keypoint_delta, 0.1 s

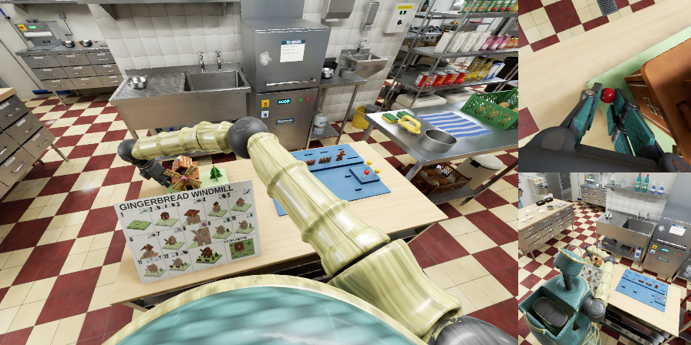R -445 654 595, 13 97 22, 89 -2 -45, 21. Base. Head -8 45. Camera 1558, 0 71 70, 100 0 0

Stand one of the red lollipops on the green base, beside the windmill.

R500500499487501507513500494 E500500
